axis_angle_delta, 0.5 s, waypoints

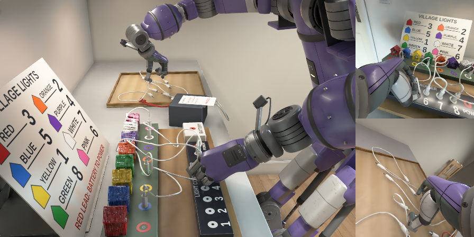R 485 -430 59, 0 0 -100, -71 -71 0, 35, tips 15 12 111, 15 81 112, 7 43 74, -10 41 66. L 385 269 60, 31 -58 -75, -88 -47 -1, 0, tips 19 -35 106, 19 -55 108, 7 -45 63, -10 -43 56. Base. Camera 464 893 465, -4 -92 -40, -100 5 -1

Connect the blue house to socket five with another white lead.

right position: 0.1 0.0 0.1; gripper: 3.5; thumb: -0.1 0.0 0.0; index: 0.0 0.0 0.0; middle: 0.0 0.0 0.0; ring: 0.0 0.0 0.0
left position: -0.1 0.0 -0.7; rotation: -0.21 0.97 0.16 0.4; gripper: 0.0; thumb: 0.1 -2.1 -1.3; index: 0.5 2.0 -1.5; middle: 0.0 0.1 0.1; ring: 0.0 0.0 0.0
base: 0.0 0.0 0.0
